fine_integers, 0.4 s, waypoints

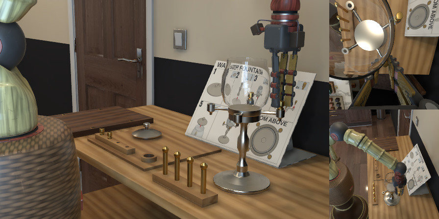R 688 -46 237, 1 0 -100, 89 46 1, 22. Camera 158 -968 446, 24 94 -23, 97 -25 0
68815,-4627,23659,16357,26740,120,2232

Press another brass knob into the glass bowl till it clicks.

69105,-4576,24961,16358,26754,99,3235
